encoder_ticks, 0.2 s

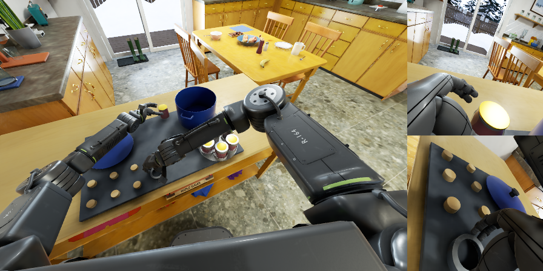R joints 87 3 -118 99 49 -34 52, 391 156 35, 0 0 -100, 36 93 0, 55, tips 13 6 104, 20 74 105, 5 72 105, -8 34 55, -18 33 50. L joints 53 33 -63 63 41 -14 92, 727 164 82, 42 -76 -50, -88 -48 0, 67, tips 13 0 104, 20 -79 106, 5 -79 106, -8 -34 56, -18 -33 50. Torso joints 720. Base. Camera 129 -7 583, 61 -8 -79, -12 -99 0
3034,2078,709,3172,2607,1656,2643,55,13,6,104,20,74,105,5,72,105,-8,34,55,-18,33,50,2650,2421,1326,2764,2515,1885,3097,67,13,0,104,20,-79,106,5,-79,106,-8,-34,56,-18,-33,50,720,0,0,2048

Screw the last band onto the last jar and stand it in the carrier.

3022,2077,707,3166,2596,1657,2644,50,13,7,104,20,69,105,6,72,105,-8,34,55,-17,33,49,2655,2353,1300,2654,2528,1942,3074,64,13,-3,104,20,-77,106,5,-77,106,-8,-34,55,-18,-33,49,720,0,0,2048
